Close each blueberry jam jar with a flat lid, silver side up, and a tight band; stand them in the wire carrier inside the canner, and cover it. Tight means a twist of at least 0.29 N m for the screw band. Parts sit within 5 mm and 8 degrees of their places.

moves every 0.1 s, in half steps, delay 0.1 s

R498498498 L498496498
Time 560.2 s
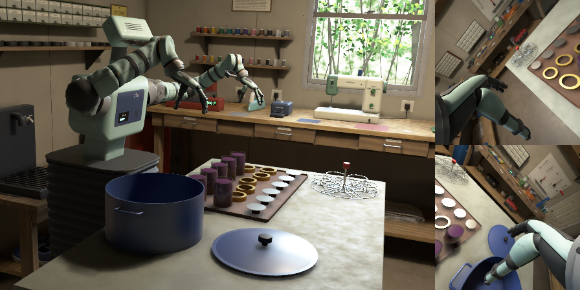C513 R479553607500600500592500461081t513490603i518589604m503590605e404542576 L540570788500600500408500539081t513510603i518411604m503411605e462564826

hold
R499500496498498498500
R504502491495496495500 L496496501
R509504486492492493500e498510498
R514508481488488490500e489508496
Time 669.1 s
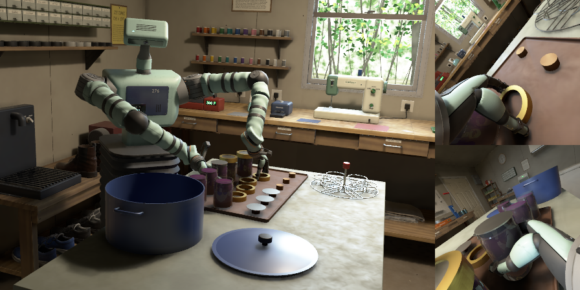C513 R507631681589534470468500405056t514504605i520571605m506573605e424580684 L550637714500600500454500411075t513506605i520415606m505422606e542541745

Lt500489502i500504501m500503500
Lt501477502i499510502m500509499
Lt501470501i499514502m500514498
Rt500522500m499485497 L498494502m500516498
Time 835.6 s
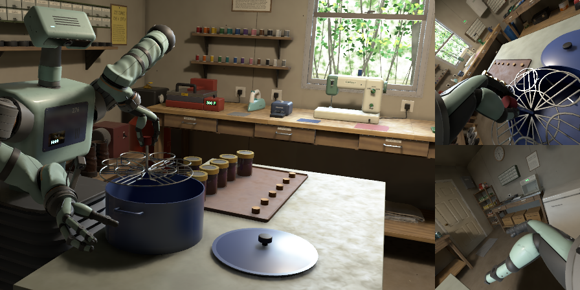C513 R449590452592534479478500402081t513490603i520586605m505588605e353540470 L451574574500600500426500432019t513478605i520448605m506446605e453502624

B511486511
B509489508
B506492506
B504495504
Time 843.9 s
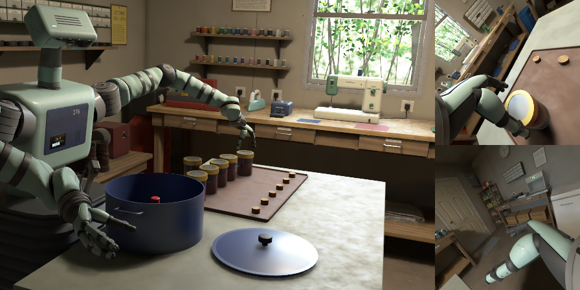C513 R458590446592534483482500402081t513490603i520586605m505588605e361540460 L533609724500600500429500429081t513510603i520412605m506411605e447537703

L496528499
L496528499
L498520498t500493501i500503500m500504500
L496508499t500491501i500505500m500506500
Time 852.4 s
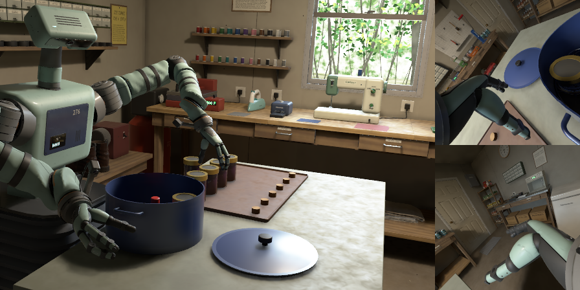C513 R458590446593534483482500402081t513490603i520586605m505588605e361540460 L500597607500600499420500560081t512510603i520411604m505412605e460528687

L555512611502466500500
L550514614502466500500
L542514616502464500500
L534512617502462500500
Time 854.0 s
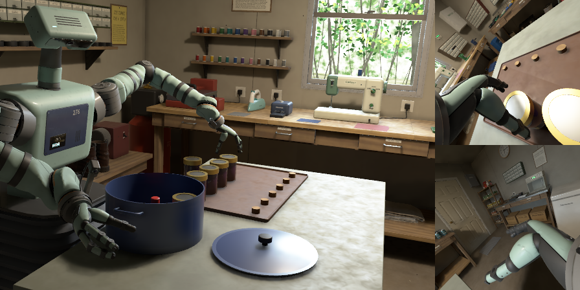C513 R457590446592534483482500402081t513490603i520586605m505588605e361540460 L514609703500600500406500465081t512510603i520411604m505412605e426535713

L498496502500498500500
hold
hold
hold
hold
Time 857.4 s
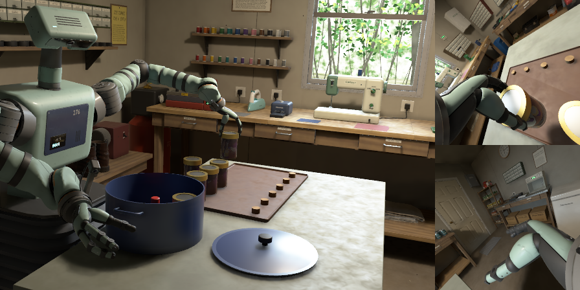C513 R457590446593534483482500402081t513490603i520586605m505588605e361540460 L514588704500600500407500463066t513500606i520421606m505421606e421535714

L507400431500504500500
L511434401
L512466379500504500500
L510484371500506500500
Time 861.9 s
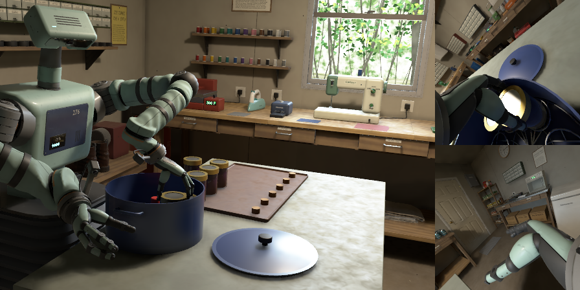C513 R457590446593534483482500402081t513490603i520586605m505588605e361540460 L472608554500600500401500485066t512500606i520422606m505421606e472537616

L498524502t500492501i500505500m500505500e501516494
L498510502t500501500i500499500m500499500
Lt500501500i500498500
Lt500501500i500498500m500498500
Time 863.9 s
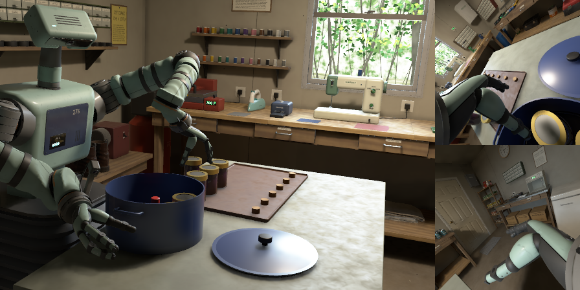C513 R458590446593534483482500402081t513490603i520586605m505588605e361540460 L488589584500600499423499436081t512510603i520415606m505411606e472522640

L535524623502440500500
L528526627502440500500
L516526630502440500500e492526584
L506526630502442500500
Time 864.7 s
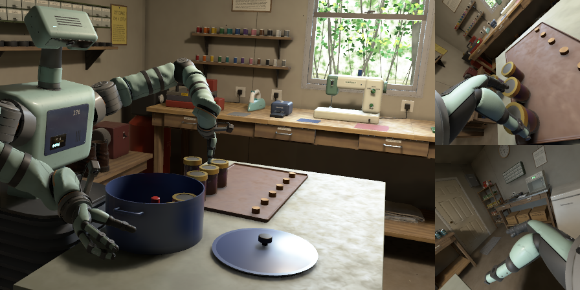C513 R458590446593534483482500402081t513490603i520586605m505588605e361540460 L495600639500600499501499400081t512510603i520415606m505411606e466530678

L464522625502448502500
L462520623502450500500
L460520624502452500500
L461520619502452502500
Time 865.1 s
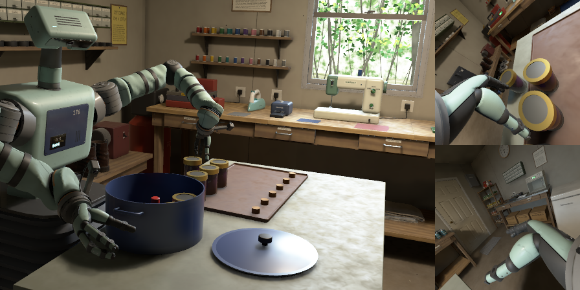C513 R457590446593534483482500402081t513490603i520586605m505588605e361540460 L488605666501600499539499408081t512510603i520415606m505411606e453533696

L465518604502456502500
L472514586502464500500
L480508560502476500500
L487502536502488500500
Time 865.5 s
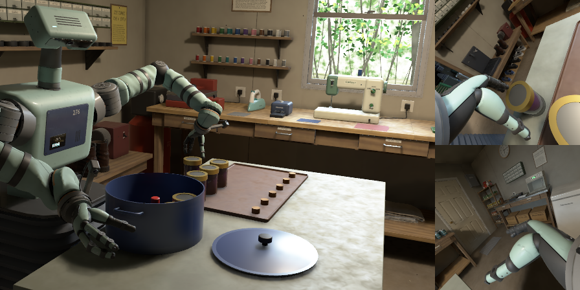C513 R457590446593534483482500402081t513490603i520586605m505588605e361540460 L480610689500600499567499426081t512510603i520415606m505411606e440535707

L493500516502494500500
L497498503
hold
hold
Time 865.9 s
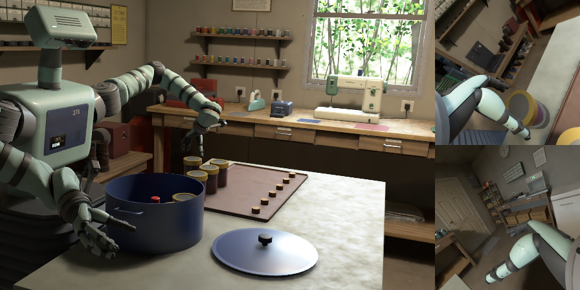C513 R458590446592534483482500402081t513490603i520586605m505588605e361540460 L479611694500600500572500430081t512510603i520415606m505411606e438535708

hold
hold
hold
L498498498
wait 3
L498514500
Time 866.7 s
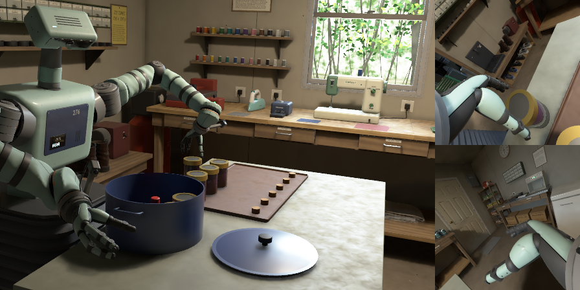C513 R458590446592534483482500402081t513490603i520586605m505588605e361540460 L479611694500600500572500430081t512510603i520415606m505411606e438535708

L498530500
L498528500
L498520500t500496502i500501500m500502500
L496510501t500494502i500503500m500504500
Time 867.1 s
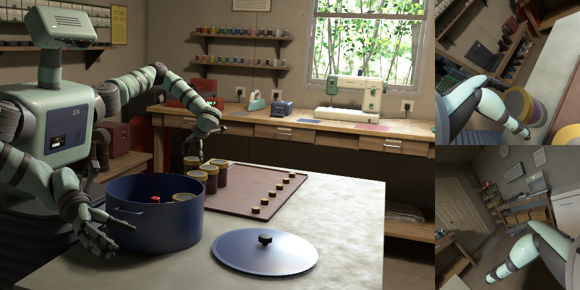C513 R458590446592534483482500402081t513490603i520586605m505588605e361540460 L479616694500600500572500430081t512510603i520415606m505411606e440536707

Lt500495501i500499500
Lt500494500i500496499m500504500
L500500500m500504500
Lt500496500m500504500
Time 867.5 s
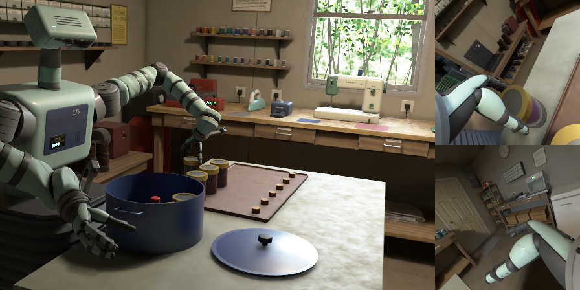C513 R457590446593534483482500402081t513490603i520586605m505588605e361540460 L479617694500600500572500430076t513504605i520415606m505415606e441536707

Lt500501500m500504500
Lm500504500
Lm500504500
Lt501487501i500506502m500505500
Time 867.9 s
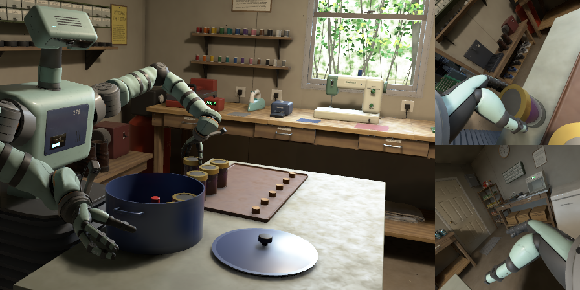C513 R458590446592534483482500402081t513490603i520586605m505588605e361540460 L479618694500600500572500430074t512503605i520413605m505419606e441536707

Lt501473499i500513503m500511499
Lt502462496i499518503m500516498
L498492500m500518498
L496474501t502465495i499515502m500519497
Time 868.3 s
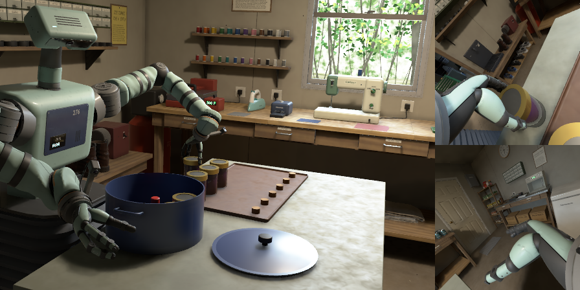C513 R458590446592534483482500402081t513490603i520586605m505588605e361540460 L479618694500600500572500430067t513498605i520418606m505420606e441536707

L496448501m500520497
L498418498
L499392496500502502500
L502382483500510502500
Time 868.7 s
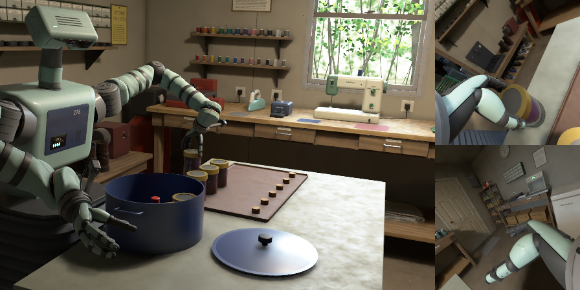C513 R458590446592534483482500402081t513490603i520586605m505588605e361540460 L479607694501600500572500430066t513498605i520418606m505420605e436535709

L505388466500520500500
L509420449500532500500
L514456435500540500500
L515474429500544502500e539482473
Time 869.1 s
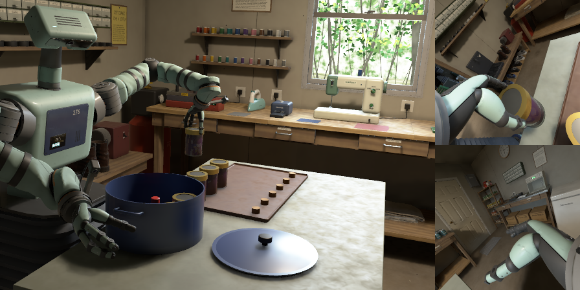C513 R457590446593534483482500402081t513490603i520586605m505588605e361540460 L480585687501600500560500420066t513498605i520418606m505420605e434532709

L514480425500546502500e542474466
L514480425500548500500e539474465
L514482425500550500500e537472463
L514482425498550500500e534468460
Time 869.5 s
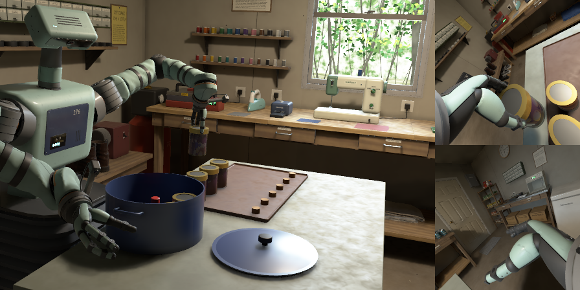C513 R458590446592534483482500402081t513490603i520586605m505588605e361540460 L485582671500600501528501404066t513498605i520418606m505420605e443528702

L510482426498548498500e530470459
L506482427498548498500e528476459
L502482426498550500500
L496484425498548500500t500466495
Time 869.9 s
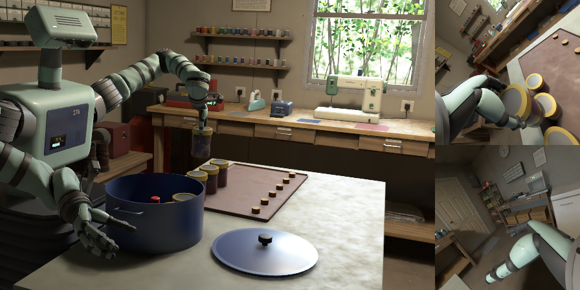C513 R458590446592534483482500402081t513490603i520586605m505588605e361540460 L488579654500600500490501400066t513498605i520418606m505420605e450521694

L490484426498548500500
L486482427498550500500
L482482428498550500500
L476484427498550500500
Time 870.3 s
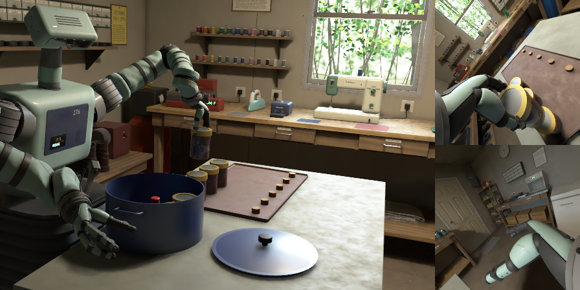C513 R458590446592534483482500402081t513490603i520586605m505588605e361540460 L487576638500600501454500411066t512498605i520418607m505420605e455517686

L470484427498548500500
L464482428498548500500
L460482429498550500500
L460484429498550500500
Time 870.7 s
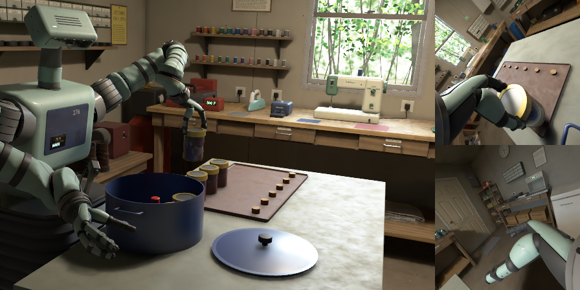C513 R458590446592534483482500402081t513490603i520586605m505588605e361540460 L481573621500600501424501435066t512498605i520418607m505420605e458514678

L458484429498550500500
L458484429496550501500
L458486429496550501500
L461510433498546502500
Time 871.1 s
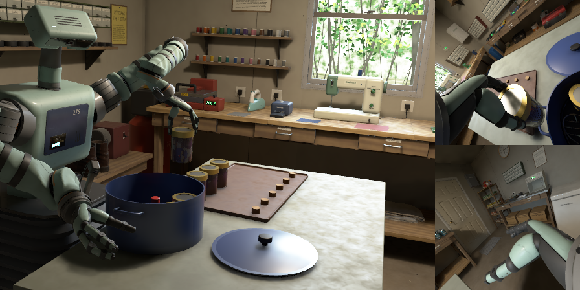C513 R457590446592534483482500402081t513490603i520586605m505588605e361540460 L472571605501600501405501468066t512498605i520418607m505420605e461511669

L464544438498542502500t502466495i498514502
L474578459498530500500
L488604482498514500500
L495604497
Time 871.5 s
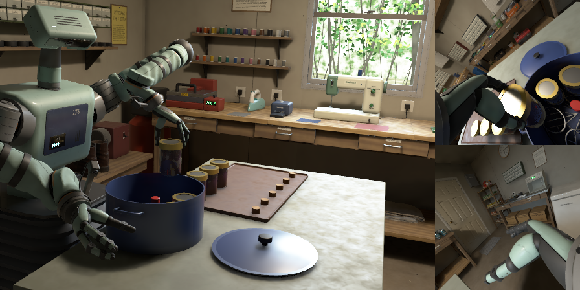C513 R457590446592534483482500402081t513490603i520586605m505588605e361540460 L465581592501600501400501498066t512498605i520418606m505420605e467514658

L497588503
L495562503
L497536503
L497516503498500500500
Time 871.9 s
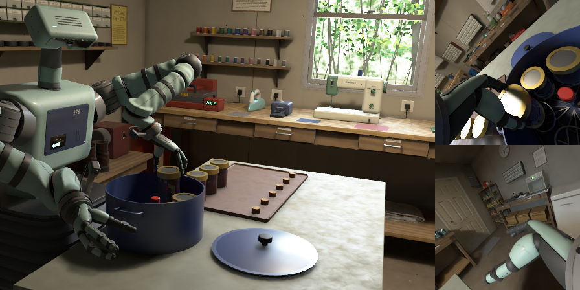C513 R458590446592534483482500402081t513490603i520586605m505588605e361540460 L465601591500600501400500500066t512498605i520418606m505420605e473525649

hold
L498496502
hold
hold
hold
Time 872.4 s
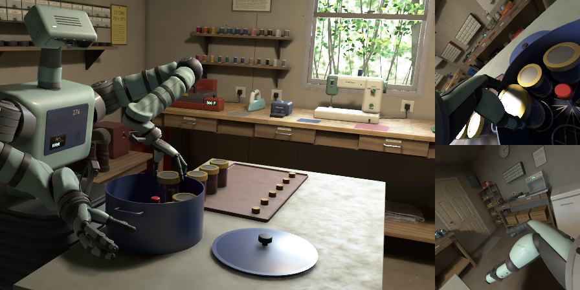C513 R457590446592534483482500402081t513490603i520586605m505588605e361540460 L464604591500600500400500500066t512498605i520418606m505420605e474527649

hold
hold
L499494504
hold
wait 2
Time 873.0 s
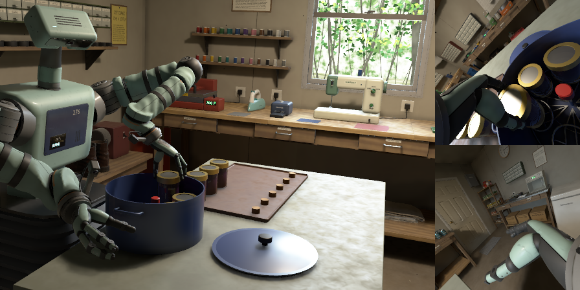C513 R457590446593534483482500402081t513490603i520586605m505588605e361540460 L464603592500600500400500500066t512498605i520418606m505420605e474527649

hold
hold
L494502499t502466495i498514502m501520498
L491510496
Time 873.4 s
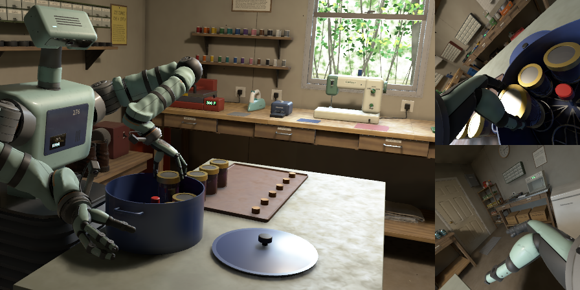C513 R457590446593534483482500402081t513490603i520586605m505588605e361540460 L464604591500600500400500500066t512498605i520418606m505420605e474527649

L493522497
L496532499
L498532500
L498530502t501474498i498510502m501515499e505512485
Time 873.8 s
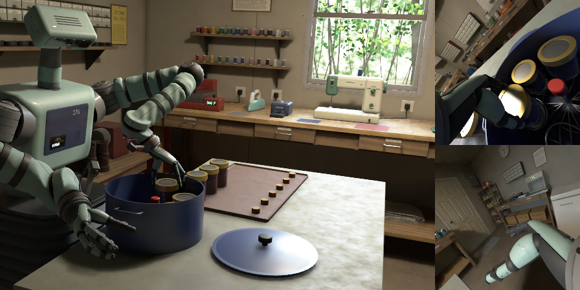C513 R457590446592534483482500402081t513490603i520586605m505588605e361540460 L463610590500600500400500500066t512498605i520418606m505420606e476531645

L499520504t500491500i499503501m500505500e499500484
L498510502t500501500i500501500m500499500e500494492
Lt500501500i500499500m500499500e499498496
L497498503t500501500m500498500
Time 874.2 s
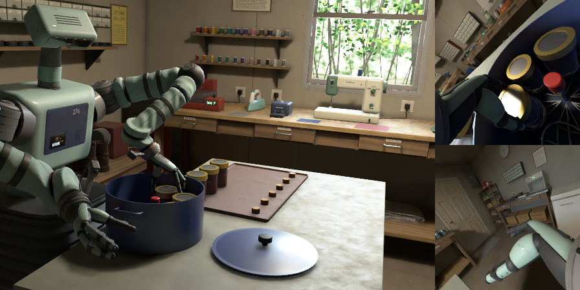C513 R457590446593534483482500402081t513490603i520586605m505588605e361540460 L464615590500600500400500500070t512500605i519416606m505419606e476532642

Lt500501501m500498500
Lt501505500i500499500m500494500
Lt501508499i500497499
L498494502i501496499
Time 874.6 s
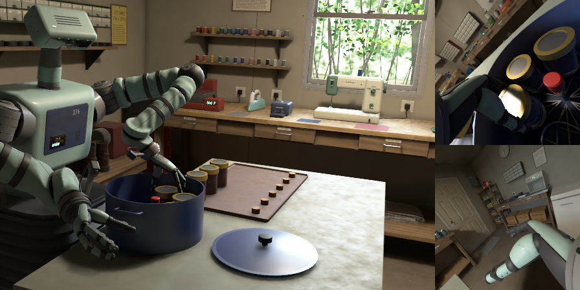C513 R457590446592534483482500402081t513490603i520586605m505588605e361540460 L463615590500600500400500500077t512504605i519415606m505415606e476532641

Re504504499 L498474502i501496499m500498499e491474506
L499450504e485454516
L508424510i500499500
L523410522t500501500
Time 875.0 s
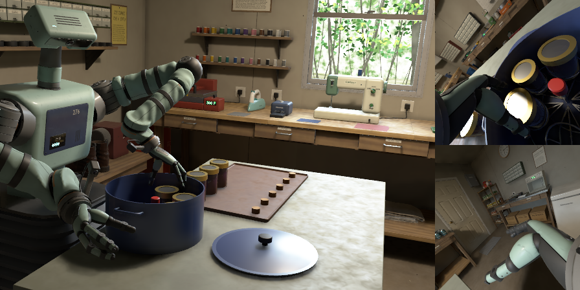C513 R457590446592534483482500402081t513490603i520586605m505588605e361540460 L464607591500600500400500500081t513509604i520411604m505412605e474526643

L551430546
L578460567500498500500i500501500
L591488578
L591506580500498500500
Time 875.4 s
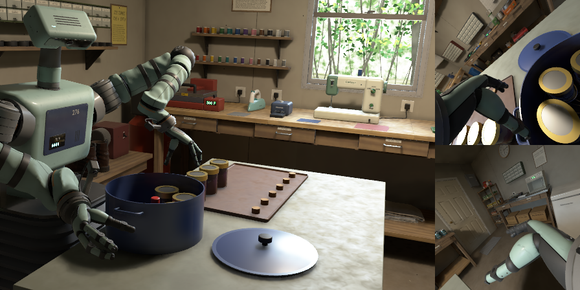C513 R457590446593534483482500402081t513490603i520586605m505588605e361540460 L477595602500600500400500500081t513510604i520413605m505412605e467519665

L590514583
L585514588502498498500
L574516596502496498500i500496499
L565518602
